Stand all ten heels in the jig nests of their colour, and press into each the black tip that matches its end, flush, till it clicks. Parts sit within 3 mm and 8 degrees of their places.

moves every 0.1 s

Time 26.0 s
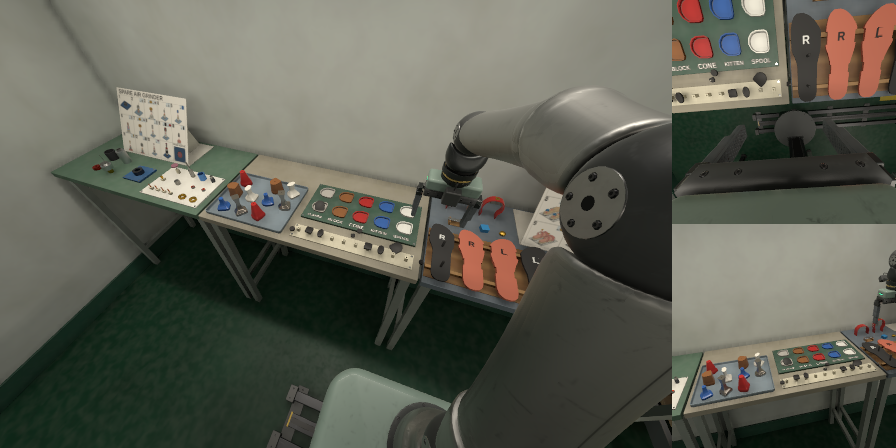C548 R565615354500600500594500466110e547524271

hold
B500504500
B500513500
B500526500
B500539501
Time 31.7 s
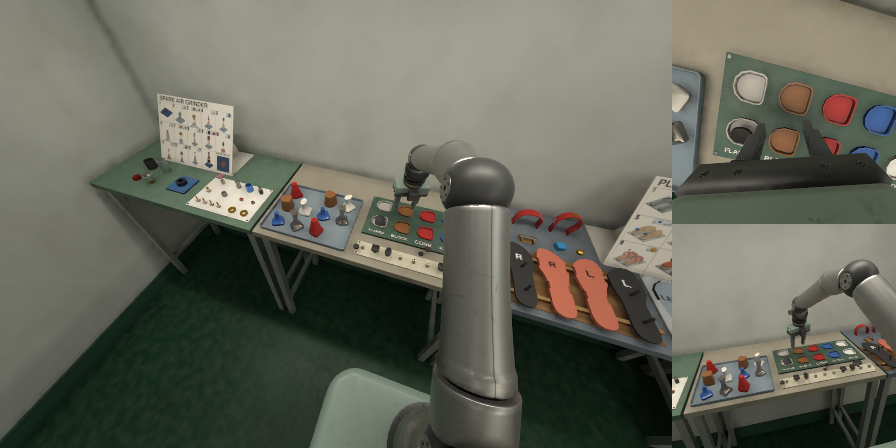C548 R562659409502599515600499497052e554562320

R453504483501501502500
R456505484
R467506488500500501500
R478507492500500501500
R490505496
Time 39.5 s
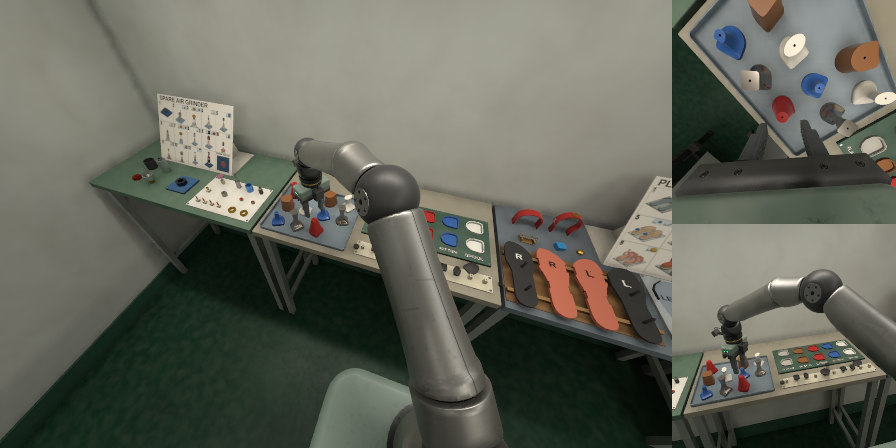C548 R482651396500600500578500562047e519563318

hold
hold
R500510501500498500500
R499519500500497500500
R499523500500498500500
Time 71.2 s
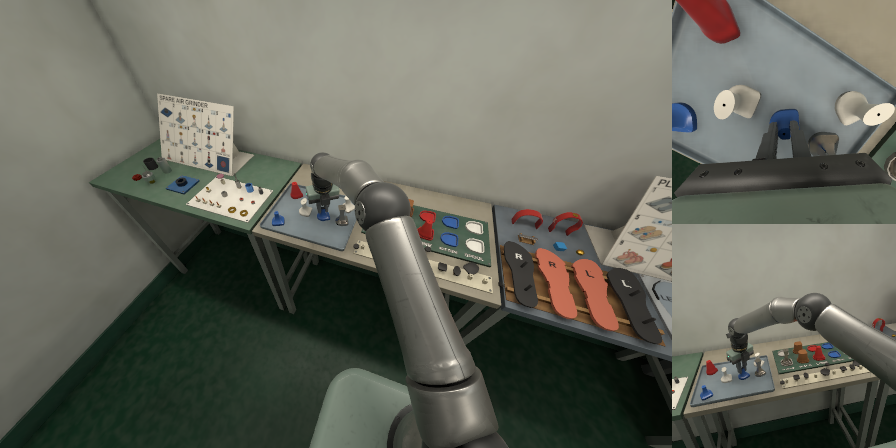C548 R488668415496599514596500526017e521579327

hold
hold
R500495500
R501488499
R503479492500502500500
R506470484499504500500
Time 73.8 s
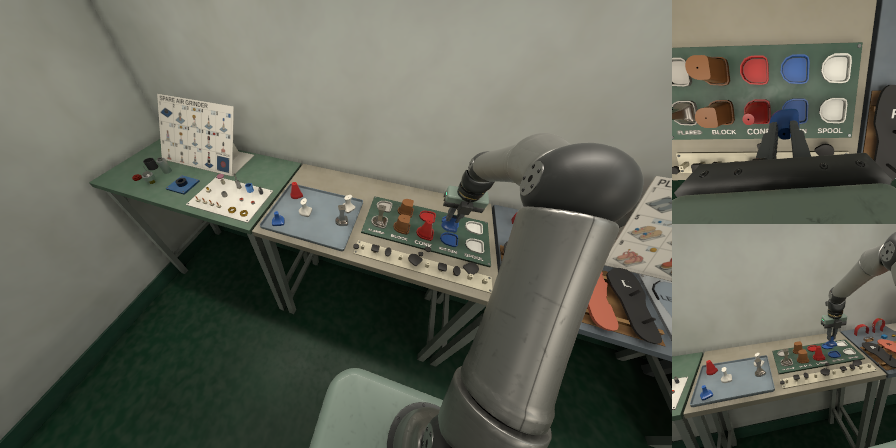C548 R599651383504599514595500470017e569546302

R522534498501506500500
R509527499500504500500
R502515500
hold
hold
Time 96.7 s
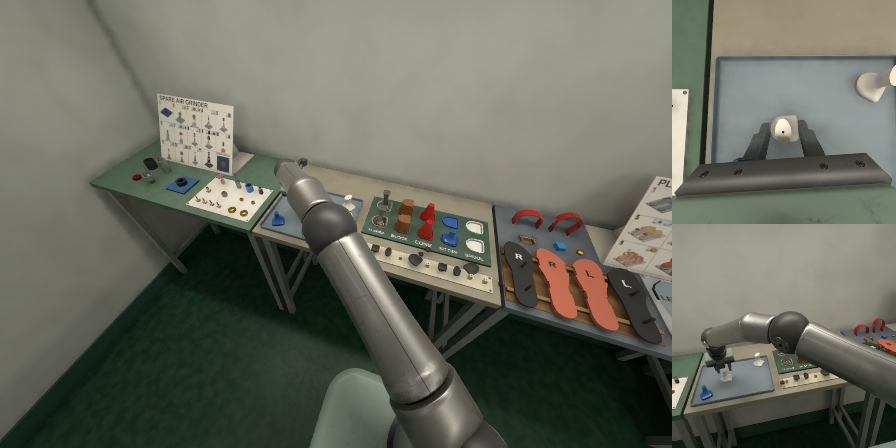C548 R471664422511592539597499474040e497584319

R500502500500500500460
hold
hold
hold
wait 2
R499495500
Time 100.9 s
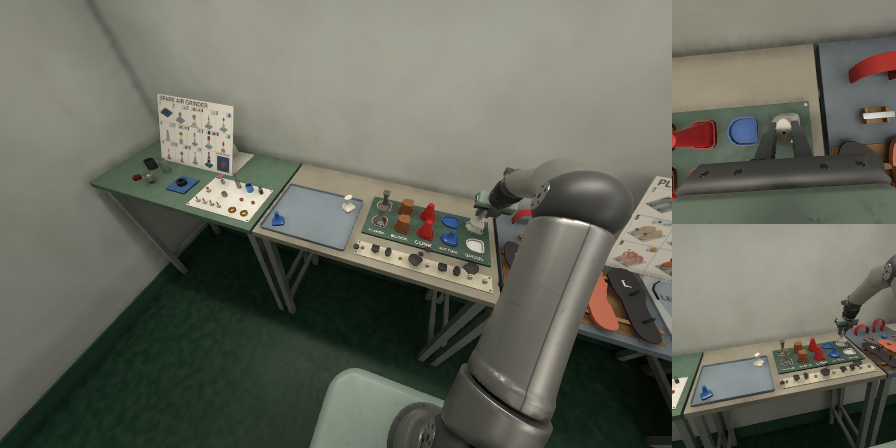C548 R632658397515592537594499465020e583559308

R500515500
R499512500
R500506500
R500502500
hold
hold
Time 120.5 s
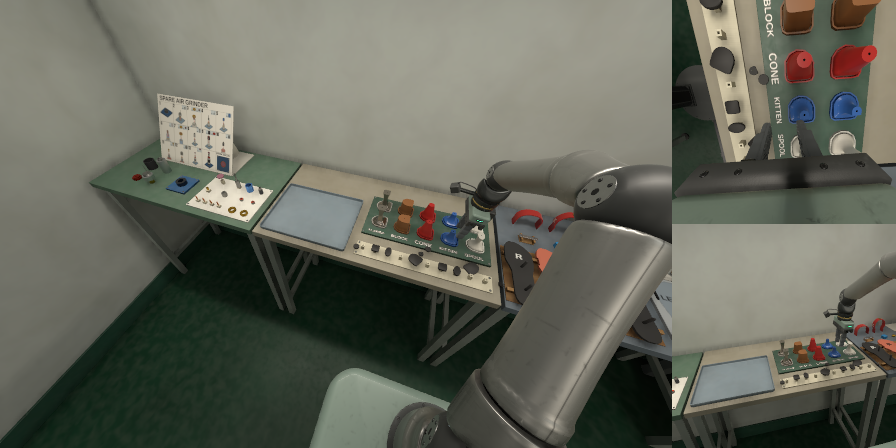C548 R599654373491600503535500594035e585549296

R453522495498500494500
R458523496498500494500
R469520497498500495500
R481516499499499497500
R492508499
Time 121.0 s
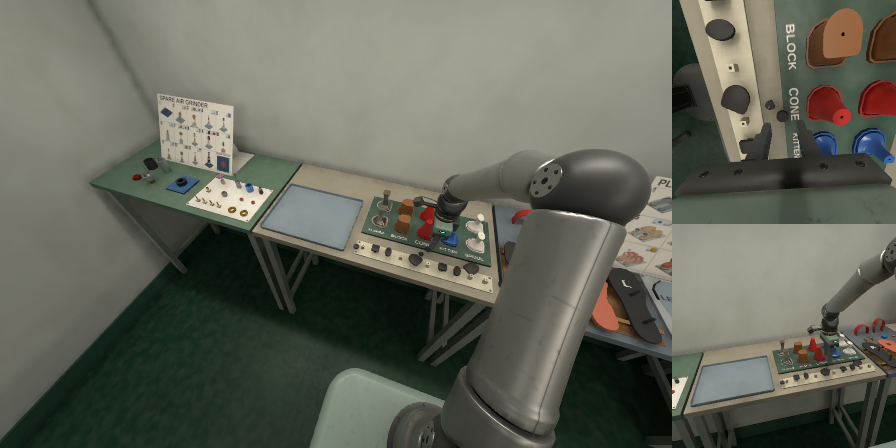C548 R581664372500600500534500594035e573548302

R497502499
hold
hold
R500508500
R500515500499501500500
R500517500
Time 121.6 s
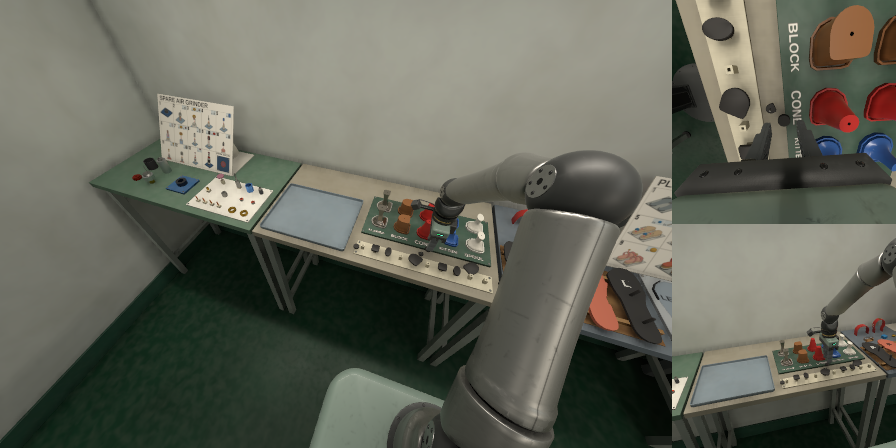C548 R581668372500600499535501594035e573549304

R500514500
R500512500
R500510500
R500505500
R500502500500500500465
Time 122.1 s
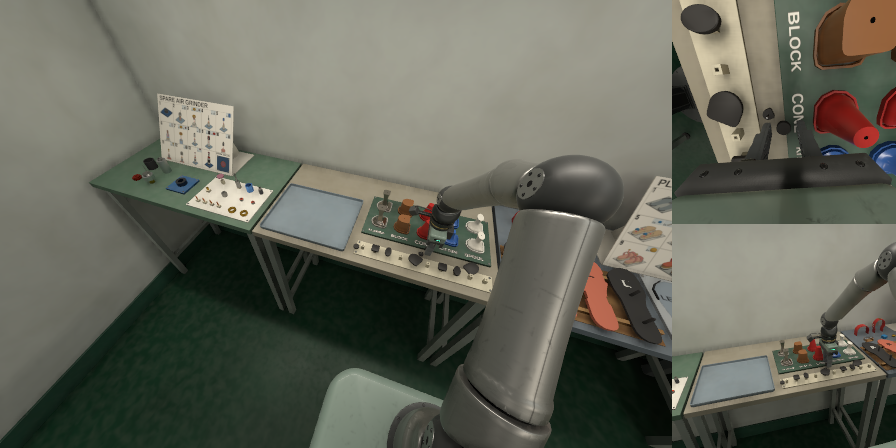C548 R581674372500600499535501594035e574552307

hold
hold
hold
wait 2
R500494500
R500488500
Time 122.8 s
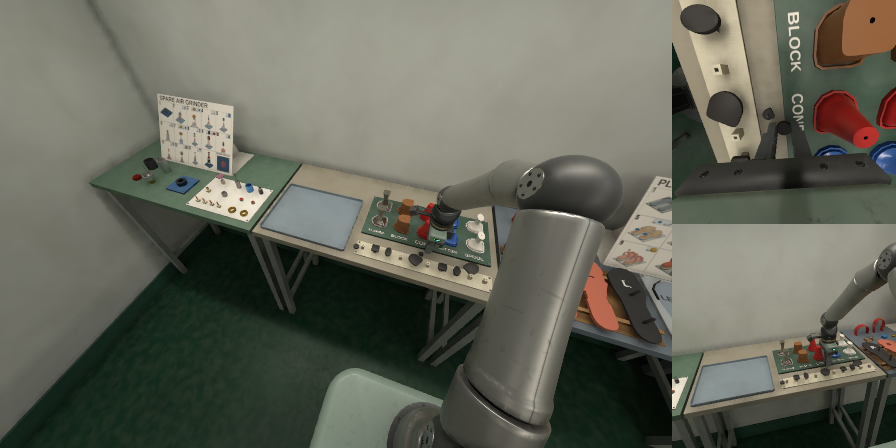C548 R581673372500600499535501594019e574552306

R500481504500497500500
R501475510500494500500e495493495
R502468518500492500500
R502464524500491500500
R504465528500491500500
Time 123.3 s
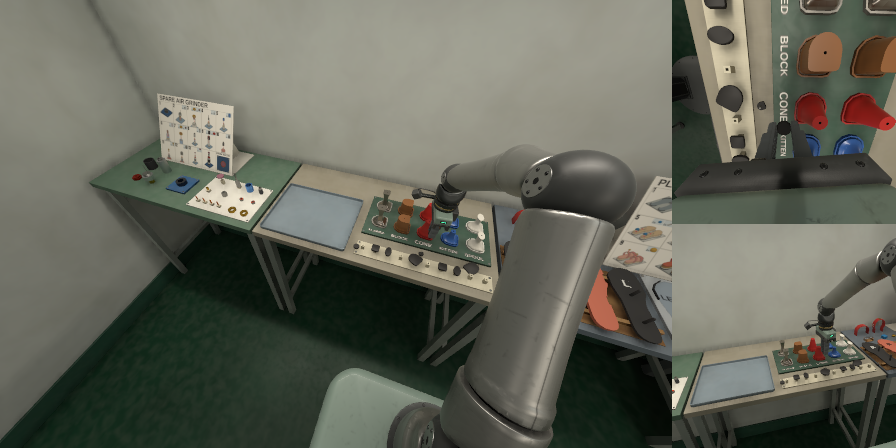C548 R582658379500600499524501597019e572549304

R503470529500491500500
R502482524500492500500
R502493517500493500500
R501498510
hold
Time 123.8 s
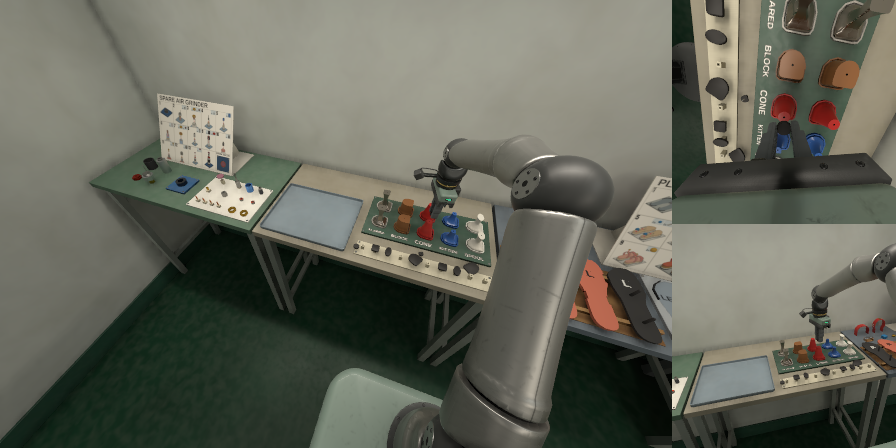C548 R583649390500600499511501599019e573554308

hold
R501500499
R501501500
R500508500
R500515499
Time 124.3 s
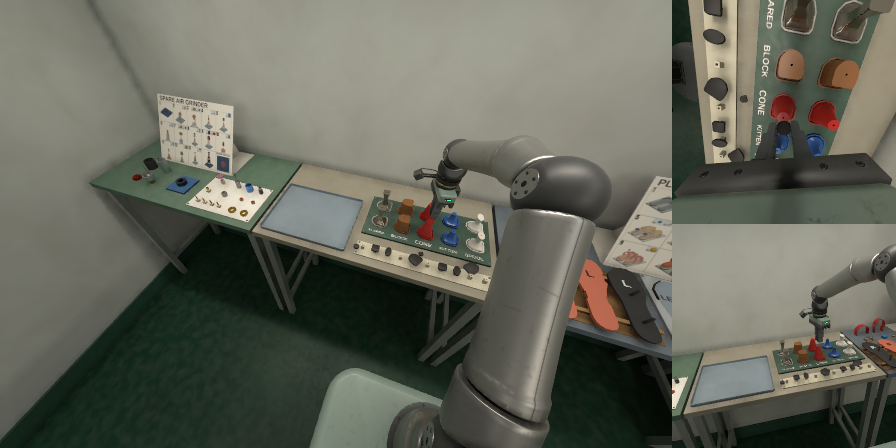C548 R583650390500600499511501599019e573554309

R500515499
R500510499
R500508500
R500507500
hold
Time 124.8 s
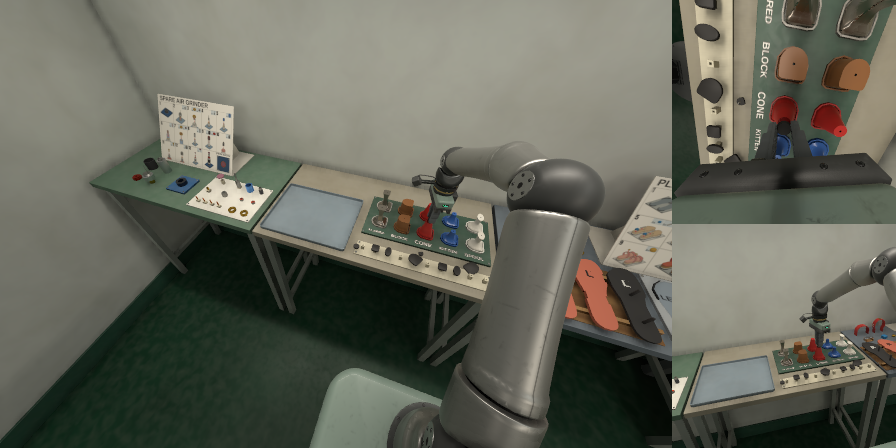C548 R583655390500600499511501599019e574556310

R500507500
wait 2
R500503500
R499500501
R499502500
R500504500
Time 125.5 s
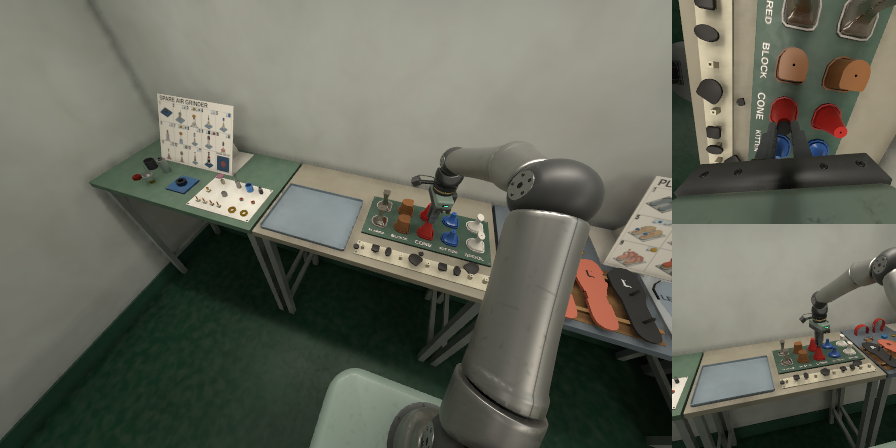C548 R583655390500600499511501599019e574556310

R500503500
hold
R500502500
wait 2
R500505500
R500508500
R500510500
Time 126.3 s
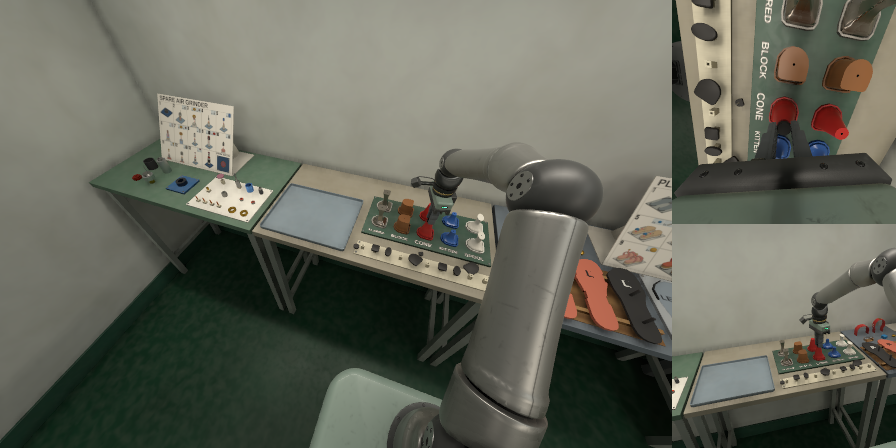C548 R583656390500600500511500599019e574556310

R500512500
R500514500
R500513500
R500514500
R500513500
R500508500
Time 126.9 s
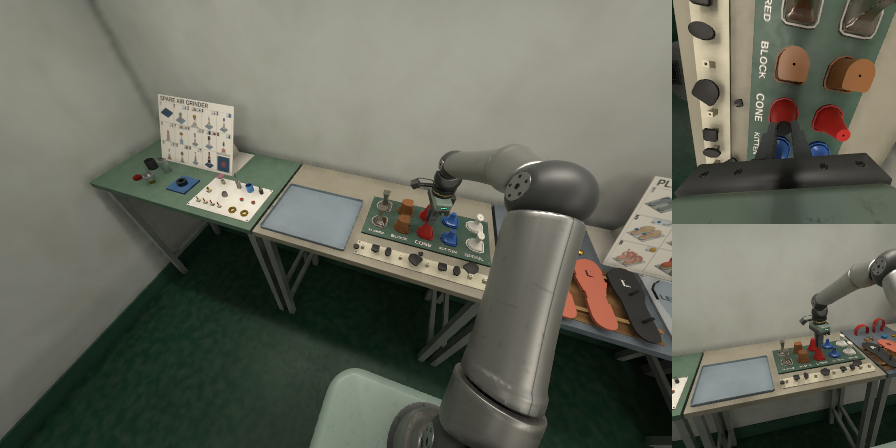C548 R583658390500600500511500599019e574557311

R500503500
R500502500
hold
hold
R500502500500499500512
hold
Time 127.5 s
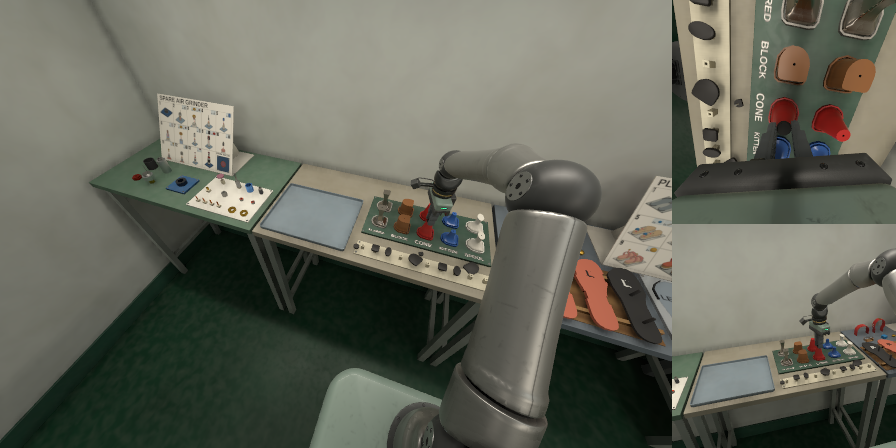C548 R583658390500600500511500599031e574557311

hold
hold
hold
hold
R498490497500504500500
R495483491500508500523
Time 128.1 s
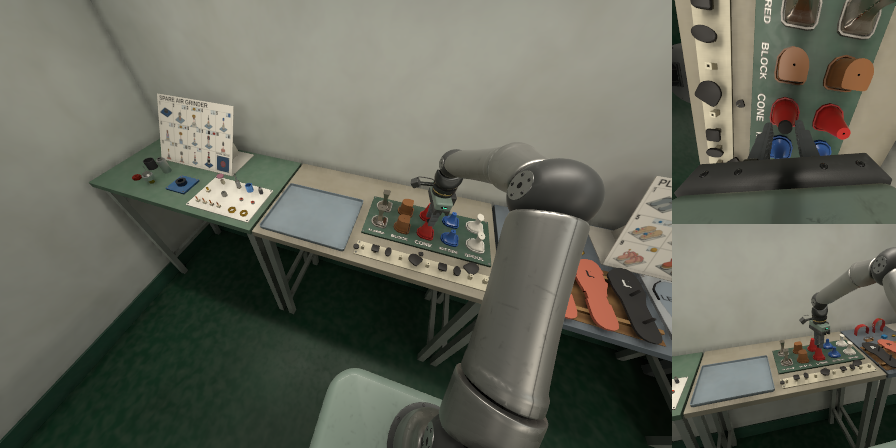C548 R582655389500600500515500599031e574556310

R489487479500516500500
R483498467500524500500
R479505461500527500500
R477509459500527500500
R478512461500527500500
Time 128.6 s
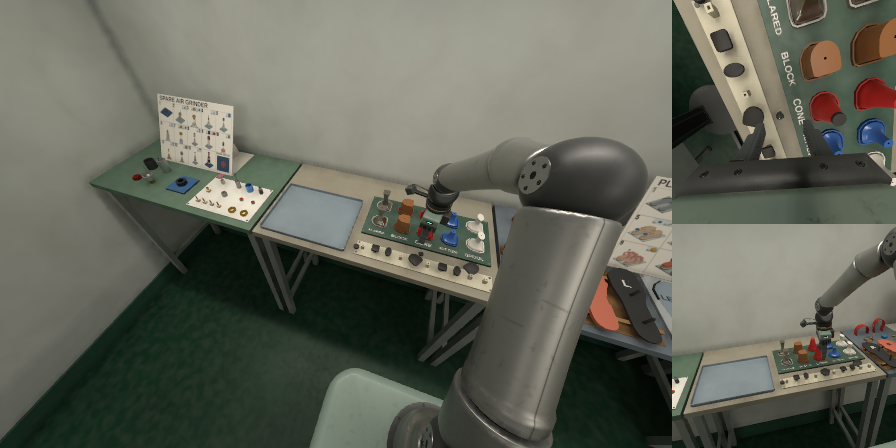C548 R572656370500600500557500582054e565543300

R480513464500525500500
R486512472499520500500
R491511482499514500500
R496507492500507500500
R498502498
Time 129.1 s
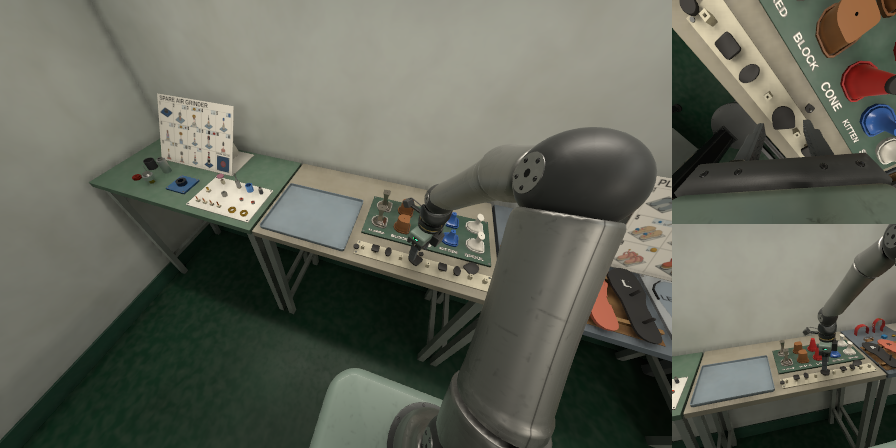C548 R566661359500600500578500563054e559538296

hold
hold
hold
R500508500
R500515500
R500516500
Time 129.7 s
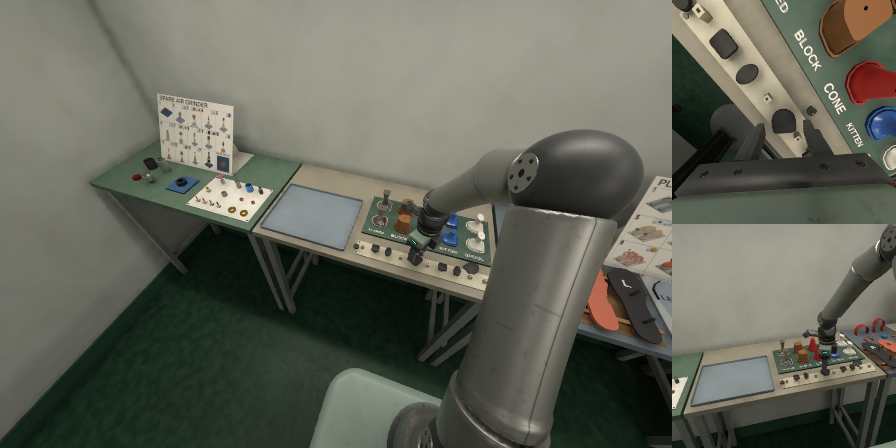C548 R566665359500600500577500563054e560539298

R500513500500500501500
R500512500
R500510500
R499506500
R500502500500500500460
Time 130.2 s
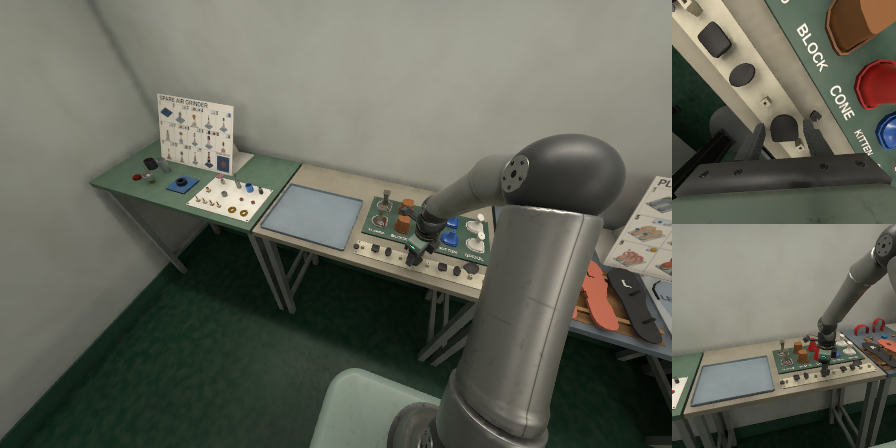C548 R566670359499600500577501563054e561542301

R501500500500500500460
R500500500500500500460
R500500500500500500490
R500500500500500500490
R500500500500500500490
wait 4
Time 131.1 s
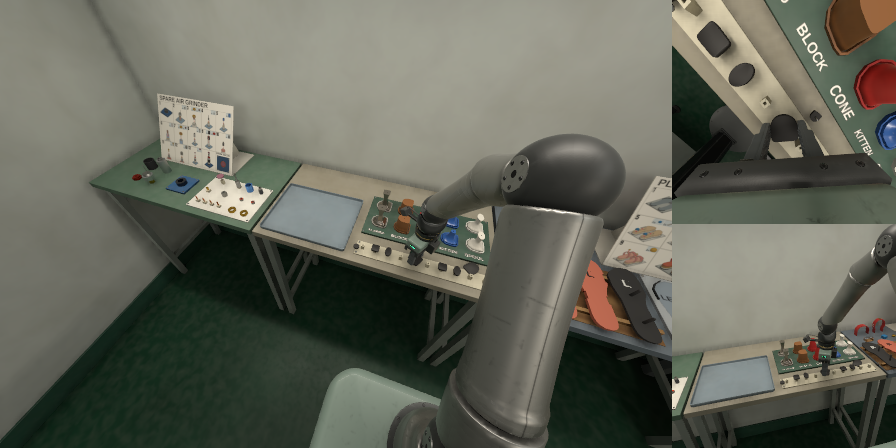C548 R566670359499600500577501563038e561542301

R500495500
R500490500
R500488500
R500488502500499500500
R499486511500496500500
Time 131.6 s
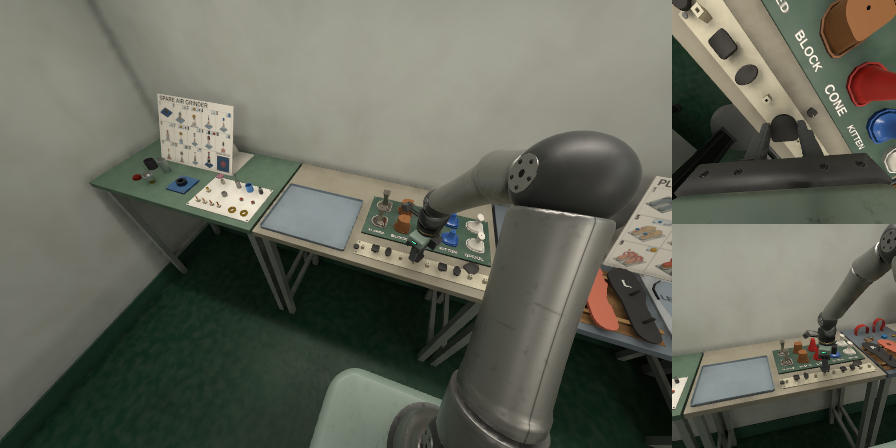C548 R566665360499600500576500564038e560540299

R498484522500492500500
R496481532499488500500
R496477539500485500500
R495475544500483500500
R496476544500483500500
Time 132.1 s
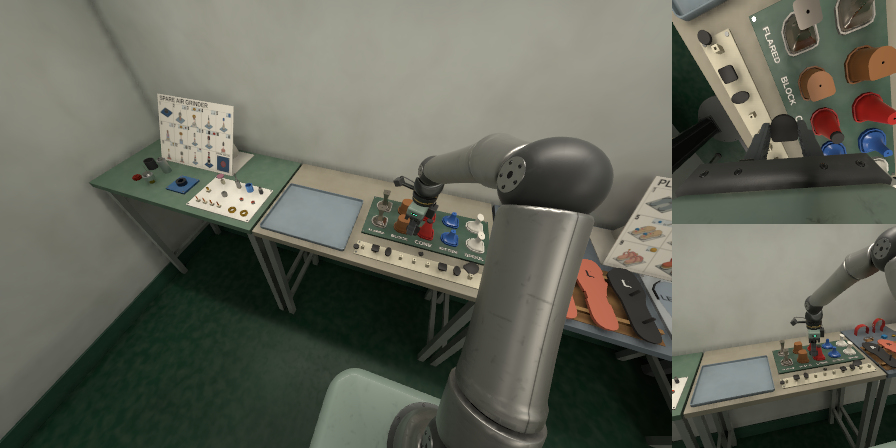C548 R564653380499600499557501582038e561544303

R495479543500484500500
R496482540501485500500
R497490532501487500500
R498497521501491500500
R499500511500496500500
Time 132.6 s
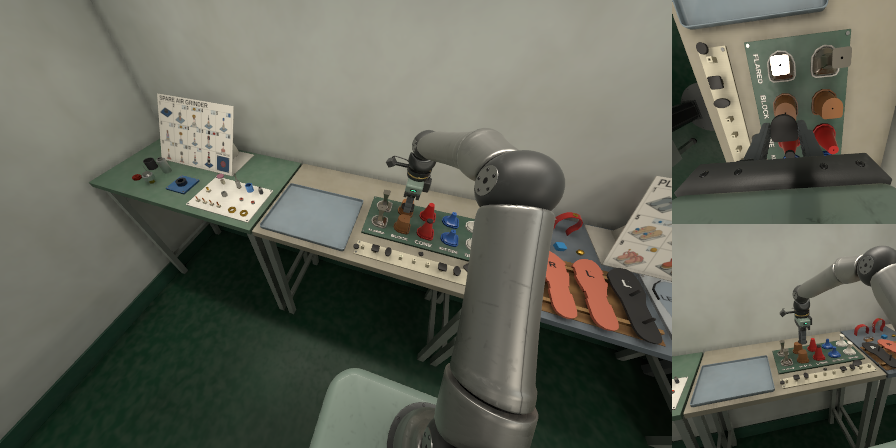C548 R562646397499600499536501593038e562554313

R500500503500499500500
R500500500
hold
hold
hold
R500510500
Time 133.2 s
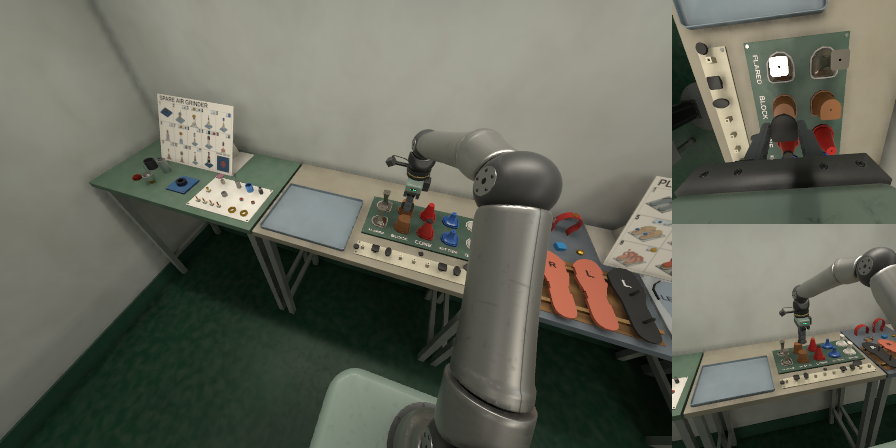C548 R562646398499600499536501593038e562555313

R501520500500499500500
R501524500
R501522500
R500517499
R500511500
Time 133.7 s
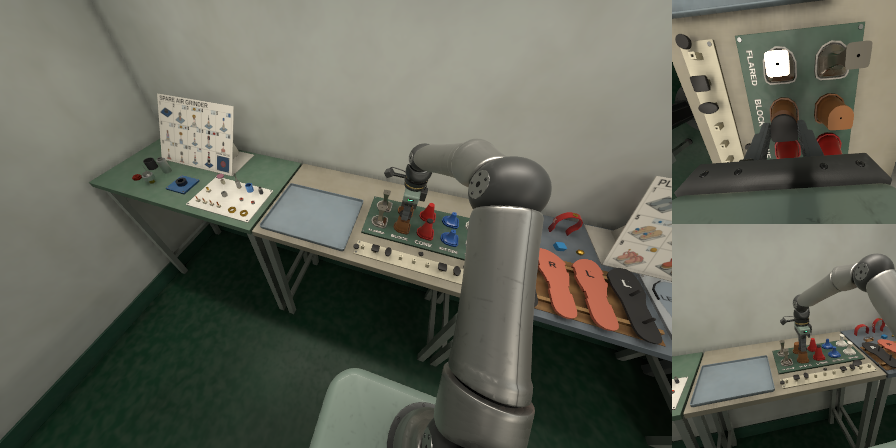C548 R563657397499600499535501594038e563559316

R500507500
R500507500
hold
hold
hold
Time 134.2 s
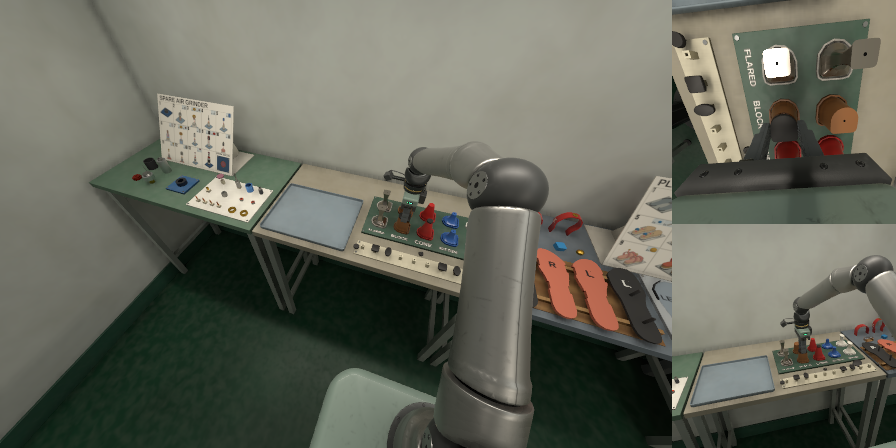C548 R563659398500600500535501594038e563560317

R500505500
R500508500
R500510500
R500512500500500500500
R500515500
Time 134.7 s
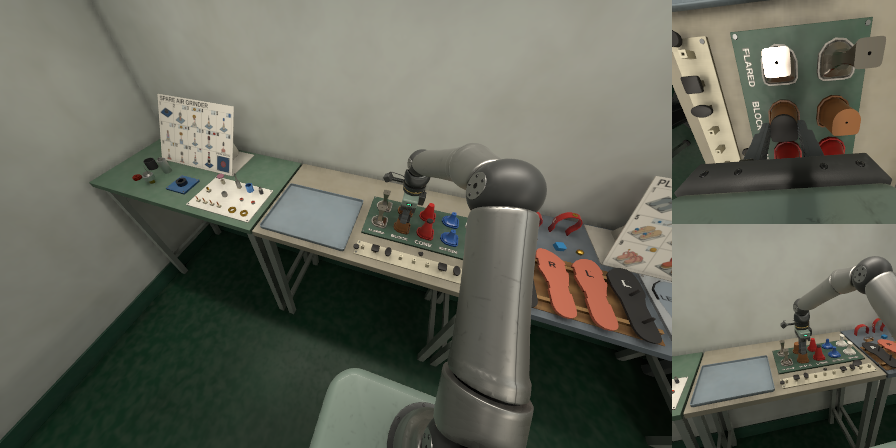C548 R563661398500600500535500594038e563561318

R500513500
R500514500
R500513500
R500508500
R500503500
R500502500
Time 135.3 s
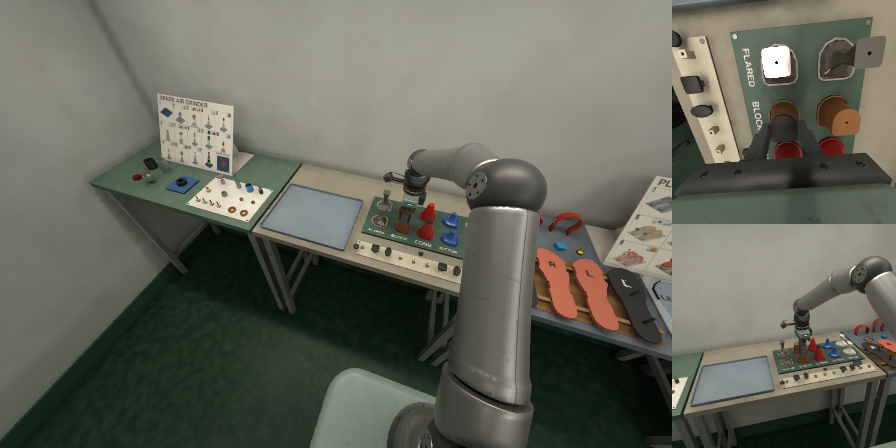C548 R563661398500600500535500594038e563560317

hold
hold
R500502500500500500512
hold
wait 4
R500499500
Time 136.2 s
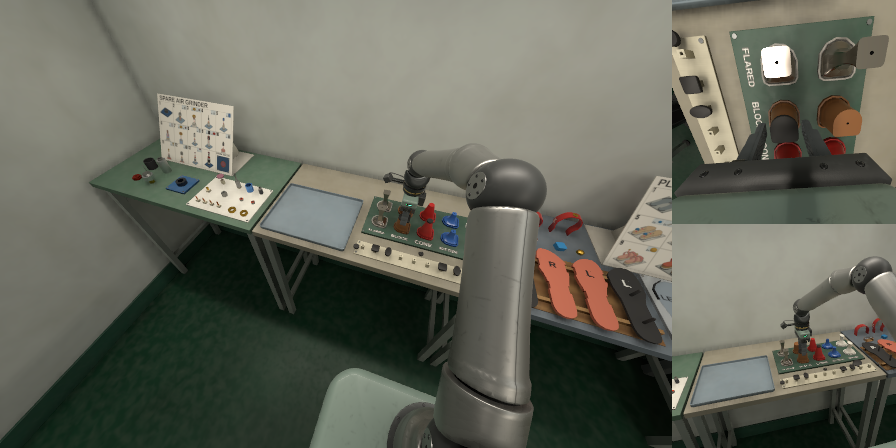C548 R563662397500600500535500594050e563561317

hold
hold
hold
R497491497
R492482492500500500491
R480485481
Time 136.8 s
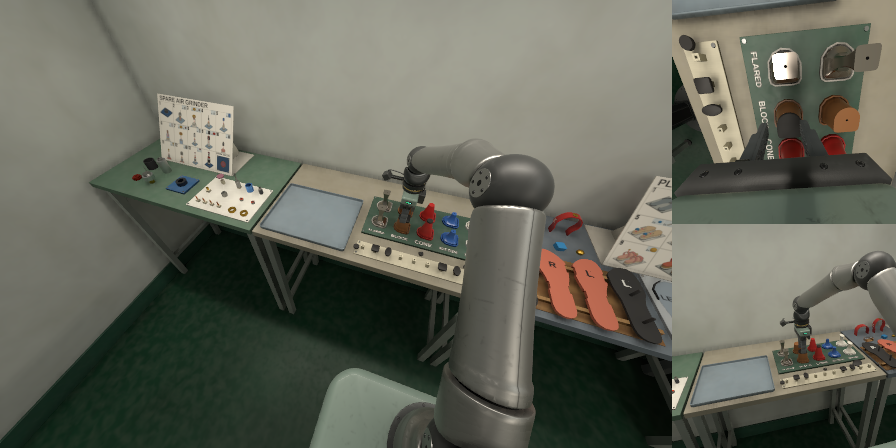C548 R560657395500600500535500594041e562557315

R469495471
R464501466
R464504464
R465507466
R467508469
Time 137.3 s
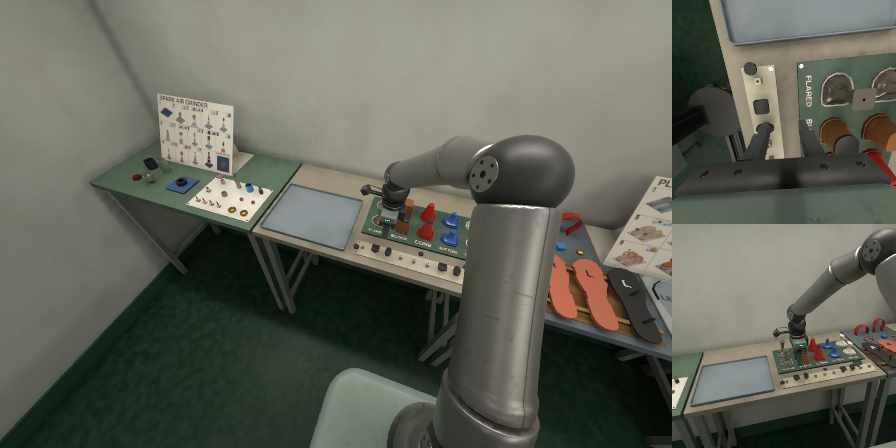C548 R541658377500600500535500594041e554545306

R476509477
R485509485
R493506493
R497502498
hold
hold
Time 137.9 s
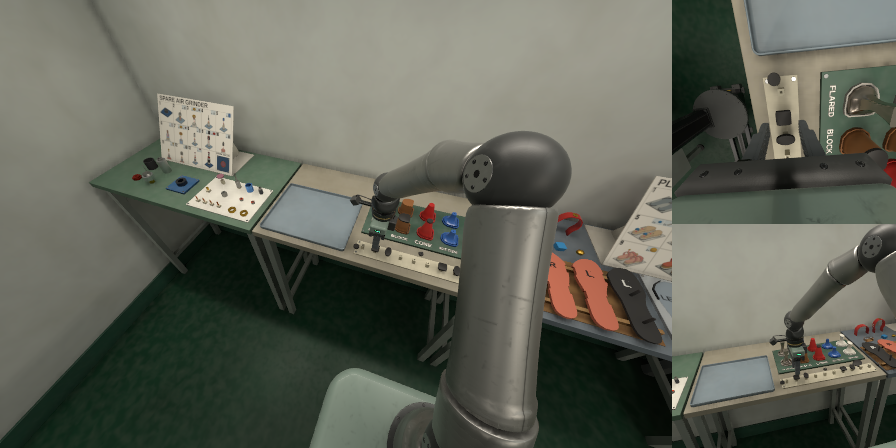C548 R535661371500600500535500594041e550543304

R500508500500499500500
R500515500
R500516500
R500514500
R500512499
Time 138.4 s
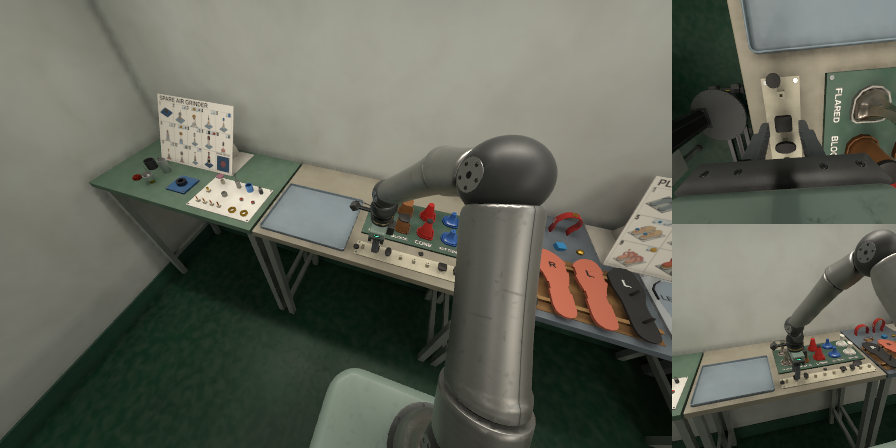C548 R534668371500600500535500594041e550546308

R500510500
R500506500
R500502500500500500460
hold
hold
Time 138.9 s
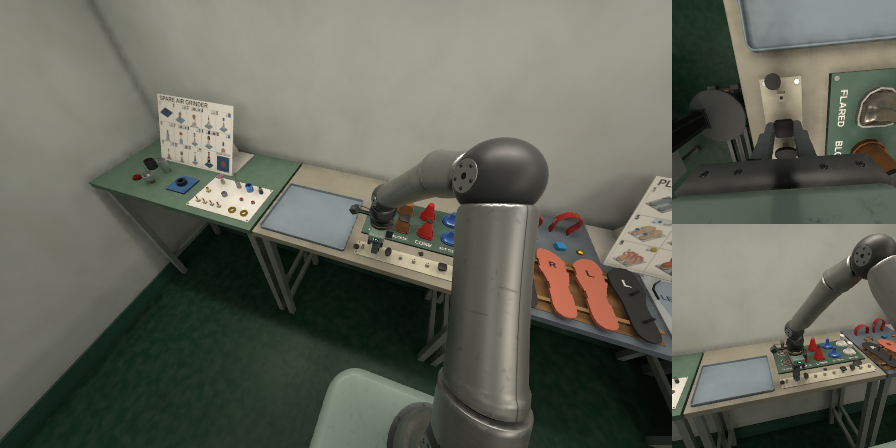C548 R534670371500600500534500594025e550548309

hold
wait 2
R500495500
R500490500
R500488500
R501487502
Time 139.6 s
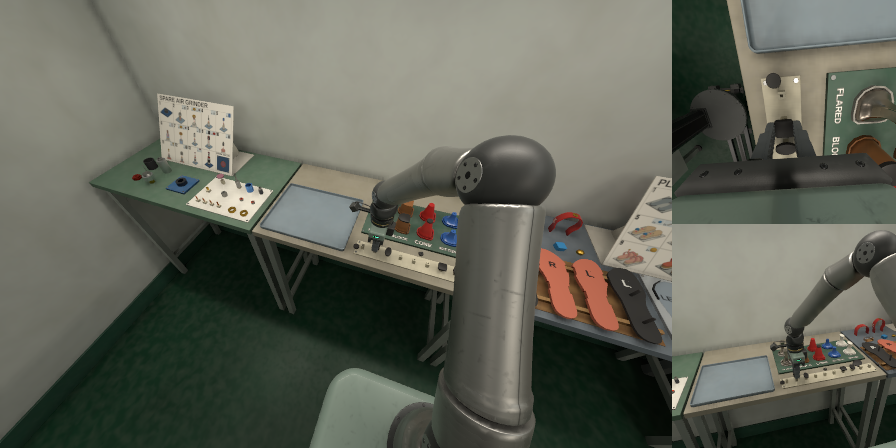C548 R534667371500600500535500594025e550546307

R503483513
R506478527
R509471539
R511466546
R512466550
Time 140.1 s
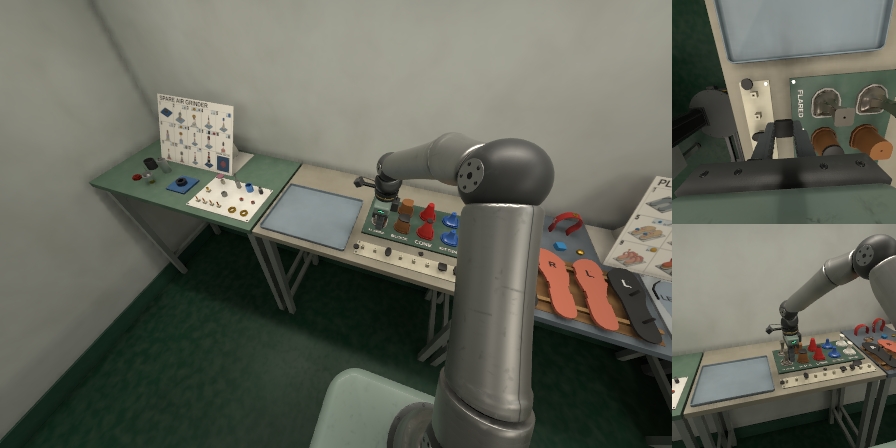C548 R538653387500600500534500594025e552549310

R511471548500501500500
R509480539
R507490528
R504497515
hold
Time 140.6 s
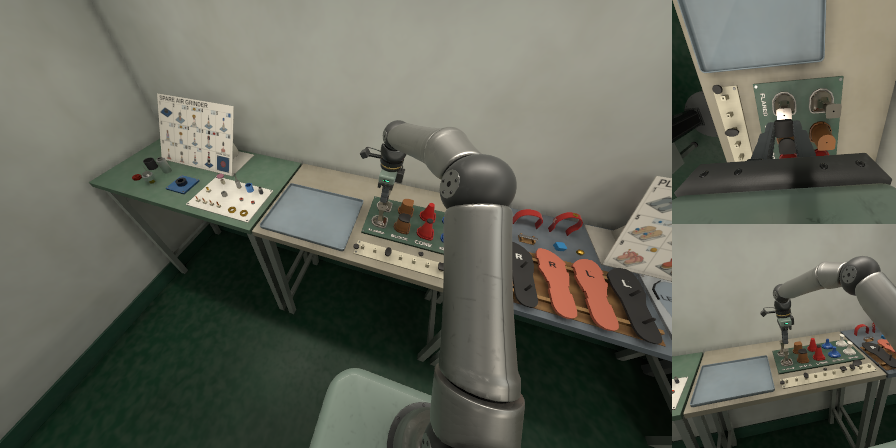C548 R543644405500600499535501594025e553560319

hold
hold
hold
R499511500
R499521500
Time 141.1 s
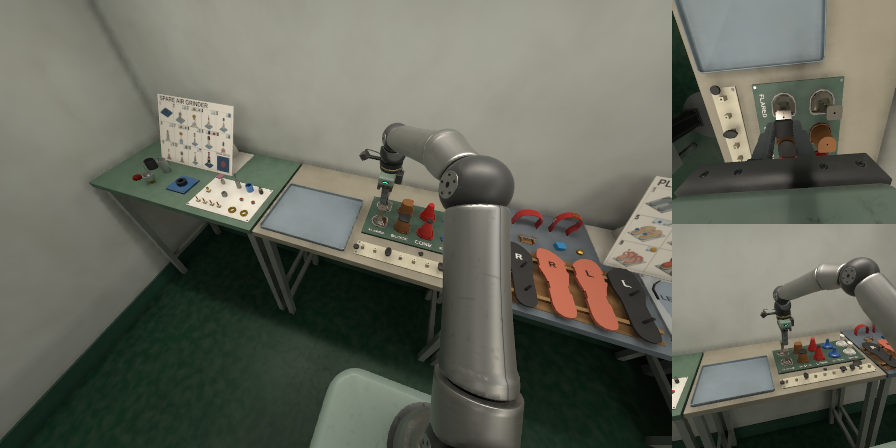C548 R543647405500600500535500594025e553560319

R499521500
R500513500501499500500
R500510500
R500509500500500500500
hold
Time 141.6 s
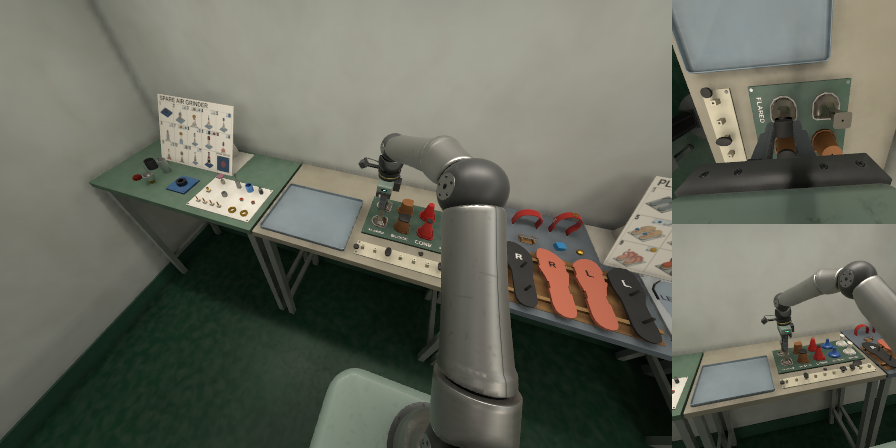C548 R543653405500600501534500594025e553562321

hold
R500504500
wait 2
R500507500
R500510500
R500511500
R500513500
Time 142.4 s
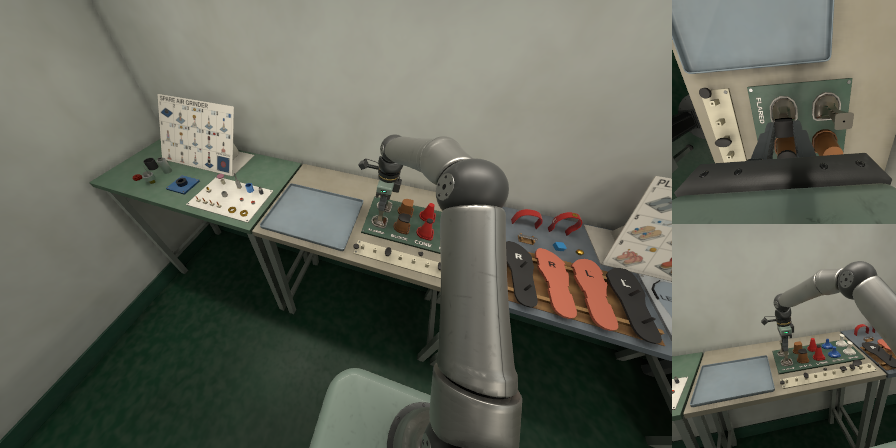C548 R543654406500600501535499594025e553563321

R500516500
R500518500
hold
R500513500
R500508500
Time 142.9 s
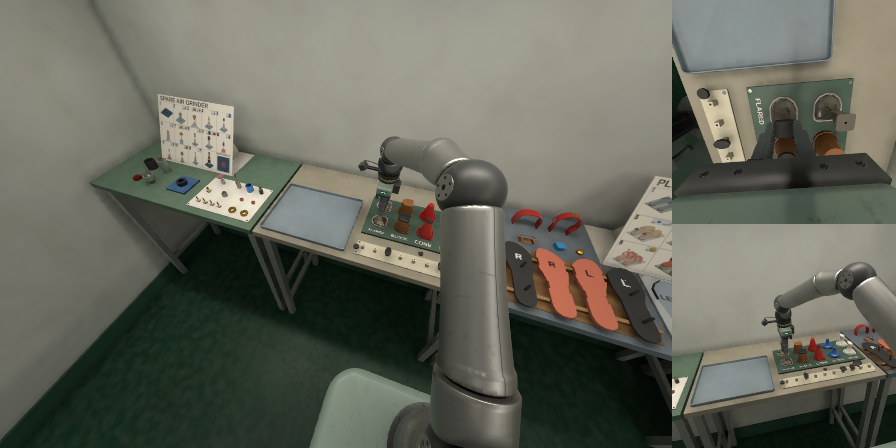C548 R543655406500600501535499594025e553563322

R500503500
R500501500
hold
hold
R500501500500500500512
hold
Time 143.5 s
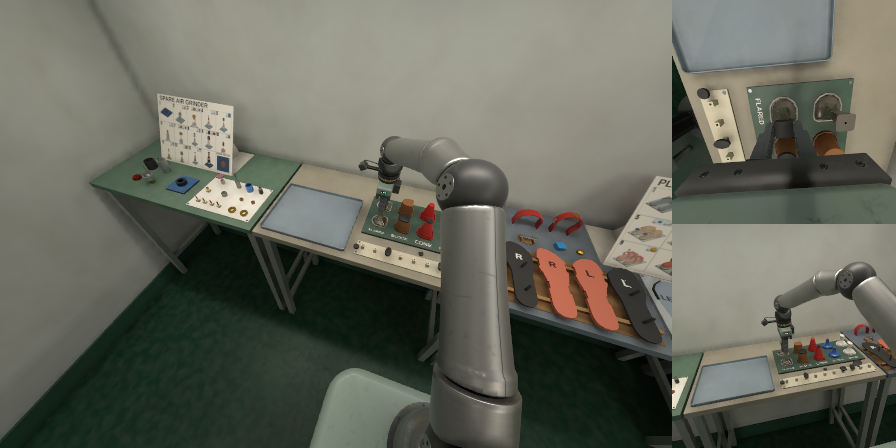C548 R543655405500600501535499594037e553563321

hold
hold
hold
hold
R497490496
R492482490500500500497
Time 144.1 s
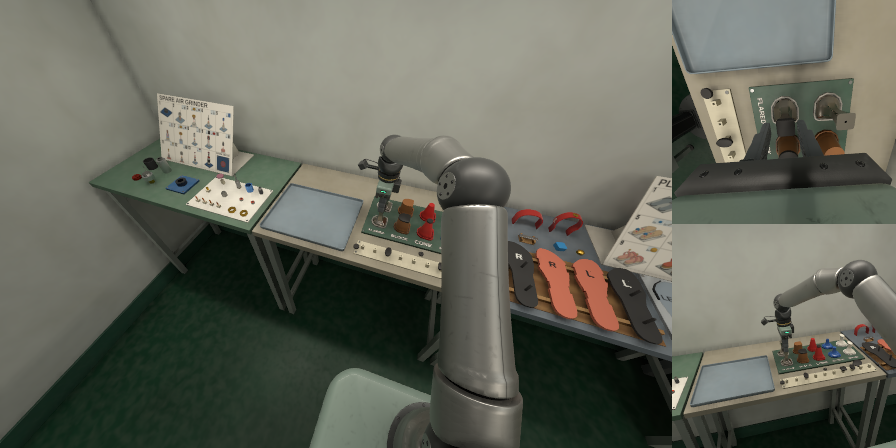C548 R542652404500600501535499594037e553562320

R481486476
R471497463499499500500
R467505458
R468512458
R471520461500499500500
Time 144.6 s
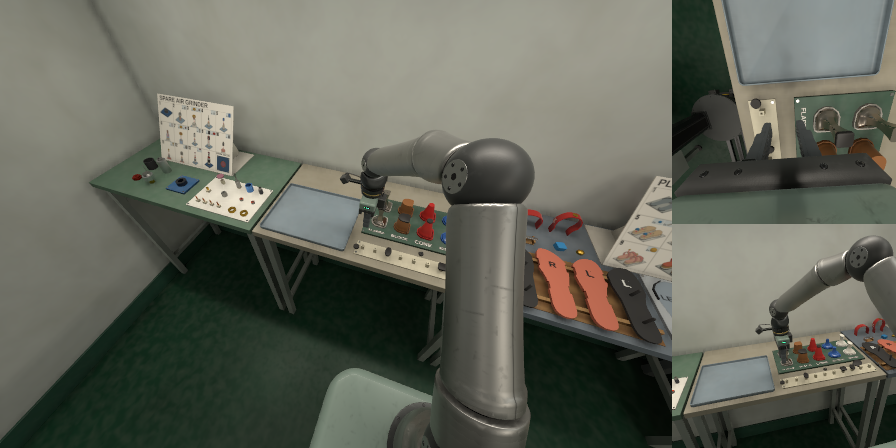C548 R526654384500600500534500594034e547548310

R475525467
R481524477
R489518486
R495510493
hold
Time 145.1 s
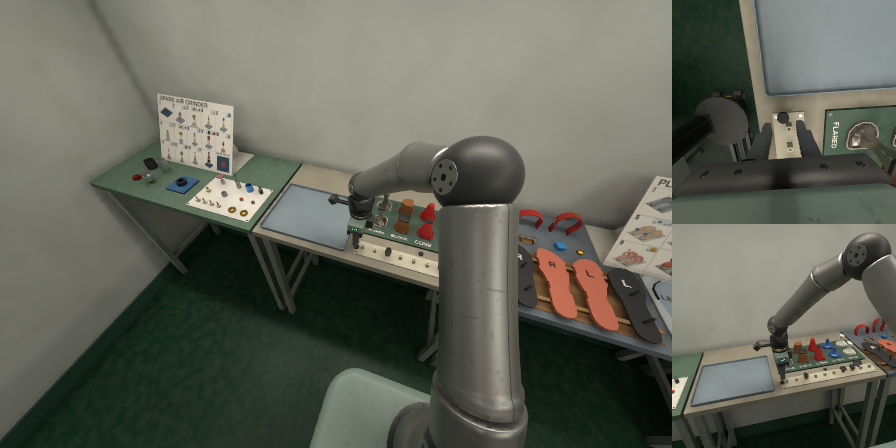C548 R518663375500600500533500594034e543547309

hold
R500500500
R500502500
R500508500
R500514499499499500500
R499516499
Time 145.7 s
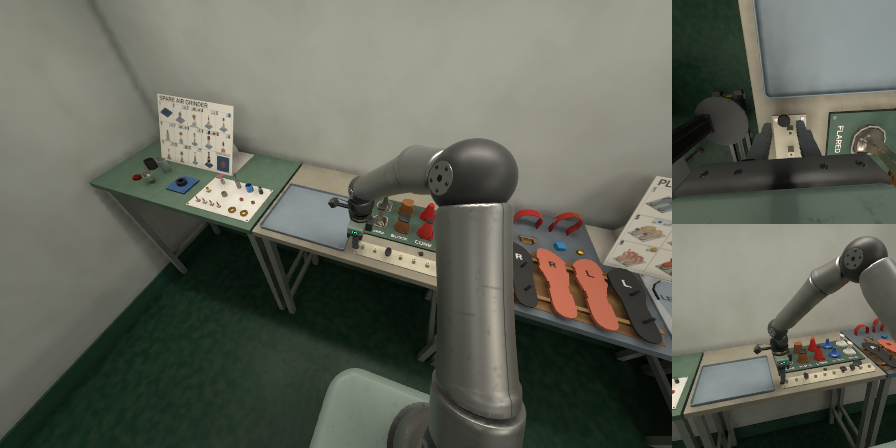C548 R518667374500600499532501595034e543549310

R499514500
R500511500
R500510500
R500506500
R500502500500500500466
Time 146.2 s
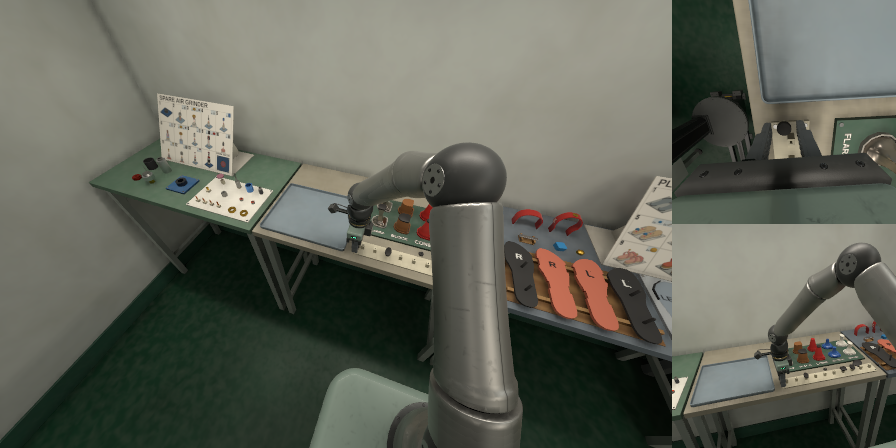C548 R518672374500600499532501595032e542552313

hold
hold
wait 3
R500494500
R501488501
R508482505
